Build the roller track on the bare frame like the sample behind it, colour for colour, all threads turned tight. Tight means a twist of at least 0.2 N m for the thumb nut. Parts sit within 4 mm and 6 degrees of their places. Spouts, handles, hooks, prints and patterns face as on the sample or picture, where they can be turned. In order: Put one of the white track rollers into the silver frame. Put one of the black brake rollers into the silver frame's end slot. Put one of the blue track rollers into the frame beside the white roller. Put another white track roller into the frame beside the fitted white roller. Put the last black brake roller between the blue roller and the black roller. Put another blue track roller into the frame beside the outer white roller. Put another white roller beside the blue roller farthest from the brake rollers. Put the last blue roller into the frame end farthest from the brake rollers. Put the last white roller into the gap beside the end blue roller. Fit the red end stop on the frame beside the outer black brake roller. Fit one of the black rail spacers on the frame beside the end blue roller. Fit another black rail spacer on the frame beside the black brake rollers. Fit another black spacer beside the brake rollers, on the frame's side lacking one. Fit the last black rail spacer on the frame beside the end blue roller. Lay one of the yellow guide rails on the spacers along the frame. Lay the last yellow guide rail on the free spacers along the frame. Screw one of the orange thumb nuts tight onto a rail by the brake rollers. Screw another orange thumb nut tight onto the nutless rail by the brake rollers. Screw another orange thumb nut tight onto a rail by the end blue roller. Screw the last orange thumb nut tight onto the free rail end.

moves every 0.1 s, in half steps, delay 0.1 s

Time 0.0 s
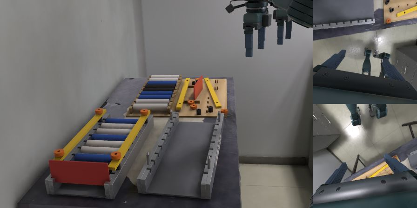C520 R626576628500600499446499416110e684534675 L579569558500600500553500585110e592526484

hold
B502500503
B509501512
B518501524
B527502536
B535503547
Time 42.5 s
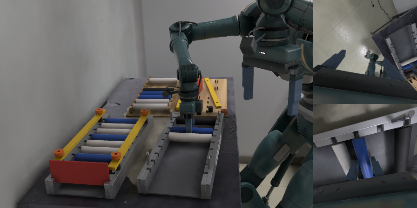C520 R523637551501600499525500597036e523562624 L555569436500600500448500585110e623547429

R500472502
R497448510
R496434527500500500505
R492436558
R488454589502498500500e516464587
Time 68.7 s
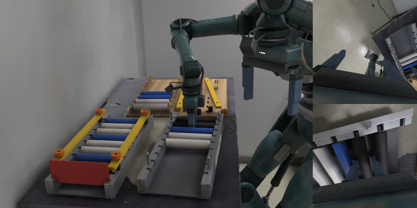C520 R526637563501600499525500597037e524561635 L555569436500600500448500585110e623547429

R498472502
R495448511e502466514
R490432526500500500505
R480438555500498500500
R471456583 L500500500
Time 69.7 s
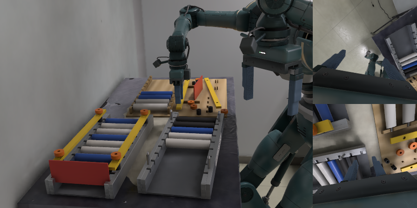C520 R515619596500600499522501598042e538552666 L555569436500600500448500585110e623546429

R463500606e555496561
R463500606500498500500
R463500606500496500500
R463500608
R463502608502498500500
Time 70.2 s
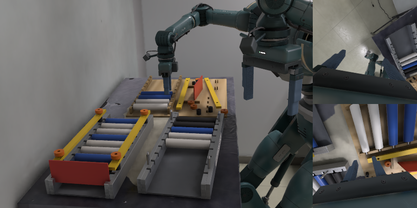C520 R505619624500600499520501598042e553553681 L555569436500600500448500585110e623547429

R463504606502498500500
R465506606
R463508606500496502500e527500516
R464512604
R467522594
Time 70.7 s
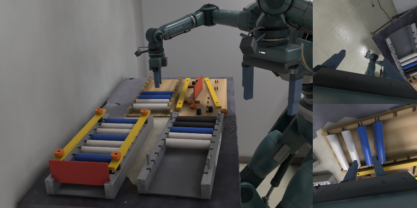C520 R495621652500600499518501598042e561554686 L555569436500600500448500585110e623546429

R473532579502498500500
R483530549
R493524519
R499516504
R500508500
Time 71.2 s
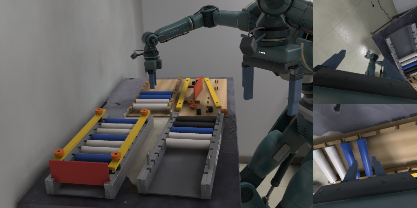C520 R491628663500600500517500599042e561555686 L555569436500600500448500585110e623547429

hold
hold
R500500500
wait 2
R504508499
R506518499500502500500
R508536499
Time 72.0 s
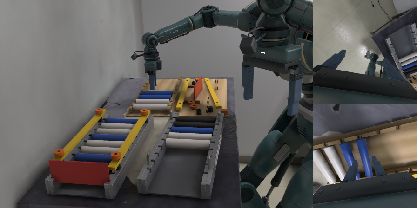C520 R492629663500600500517500599042e561556686 L555569436500600500448500585110e623546429

R506546499
R504540499
R502526500
R500512500
hold
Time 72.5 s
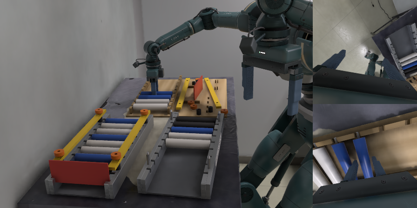C520 R493638663500600500518500598042e560558685 L555569436500600500448500585110e623546429

R500500500
hold
R500500500500500500482
hold
hold
hold
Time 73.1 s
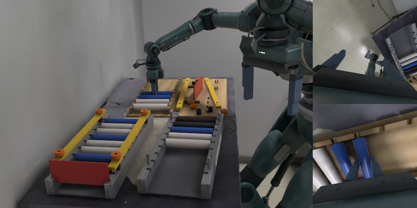C520 R493638663500600500518500598029e560558685 L555569436500600500448500585110e623546429

R500498500
R500488500
R500472500500500500493
R499444496
R502422488500502500504
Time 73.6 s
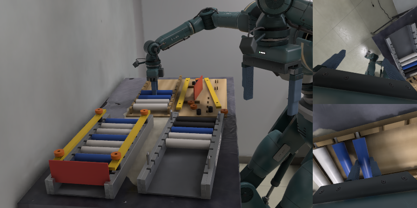C520 R493632663500600500518500598028e561557686 L555569436500600500448500585110e623547429

R505414461
R509420432e493478495
R513440407e480478487
R516460397e471482482
R517476391500502498500e462490475
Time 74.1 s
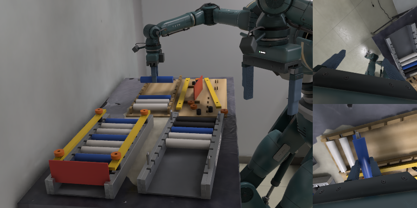C520 R495615647500600500518500598028e558552685 L555569436500600500448500585110e623547429

R516484387e455488468
R518494384498502500500e450488461
R516498385498502500500
R516500387
R516500387500502500500
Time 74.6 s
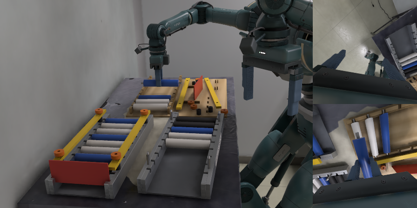C520 R499613618500600500520500598028e545549674 L555569436500600500448500585110e623547429

R516498387
R516498387
R516500387498502500500
R516500387e451488414
R516498385e455492407
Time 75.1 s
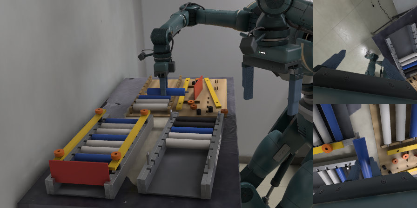C520 R504613588500600500522500598028e531548654 L555569436500600500448500585110e623547429

R516498387500502500500e460498403
R516500387e468498402
R516500387
R516498387498502500500
R516500387
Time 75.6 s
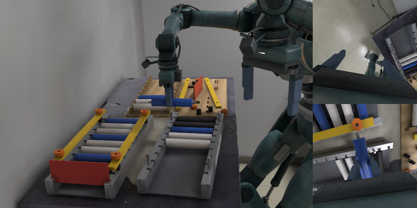C520 R508612558501600500523500597028e523547628 L555569436500600500448500585110e623547429

R514504387
R516510387
R517520389500502502500
R515530395
R512544413
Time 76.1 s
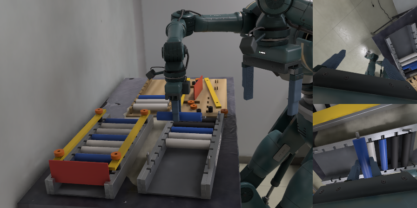C520 R513616528501600500525500597028e525552599 L555569436500600500448500585110e623547429

R507556436
R503550465498500500500
R500534488
R498518500
R498508502
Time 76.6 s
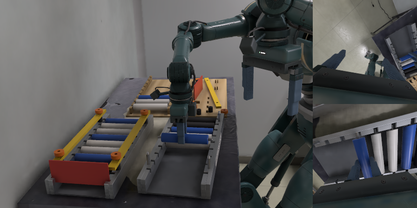C520 R514627517501600500525500597028e528558589 L555569436500600500448500585110e623547429

hold
R500500500
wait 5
R502502500
R502506500
R504510499
